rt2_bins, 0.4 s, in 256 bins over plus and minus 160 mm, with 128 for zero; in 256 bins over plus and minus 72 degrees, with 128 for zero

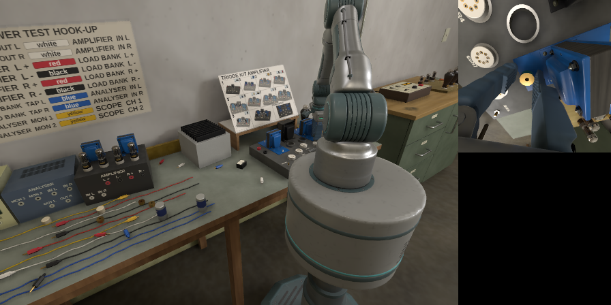R 313 -487 53, 4 -6 -100, 62 -78 7, 32. Base. Camera -122 610 589, 61 -62 -49, -74 -67 -7

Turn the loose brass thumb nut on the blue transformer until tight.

0 131 136 128 128 129 207 164 128 128 128
